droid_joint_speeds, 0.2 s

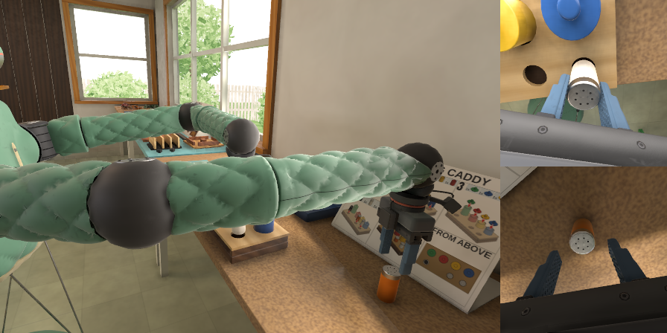R joints 100 24 -102 44 -78 91 -161, 1069 -306 886, 0 0 -100, 0 -100 0, 62. L joints 100 19 -91 95 99 -91 76, 752 -97 895, 0 0 -100, 0 -100 0, 37. Torso joints 455. Base. Camera 676 -787 1235, 14 95 -29, 99 -13 5

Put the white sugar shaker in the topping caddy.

[0.00, 0.00, 0.00, 0.00, 0.00, 0.00, 0.00, 0.44, -0.03, 0.00, -0.01, 0.01, -0.03, 0.02, 0.01, 0.75, 0.000, 0.000, 0.000, 0.00]
